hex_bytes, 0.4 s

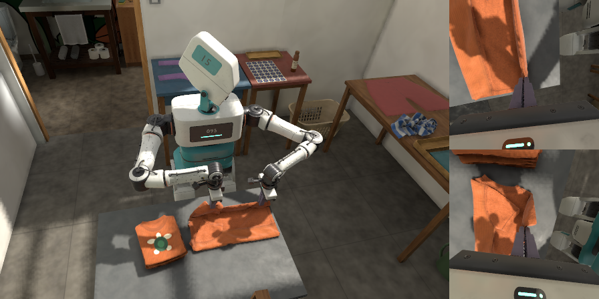R 9 1172 860, -2 100 8, -25 -8 97, 3. L 249 1209 915, -3 99 13, -24 -13 96, 2. Base. Camera 2069, 4 68 73, 100 -6 0

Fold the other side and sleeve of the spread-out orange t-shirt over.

8037748277537F97FEFFF7FB7B18077547FC800FFB800800800
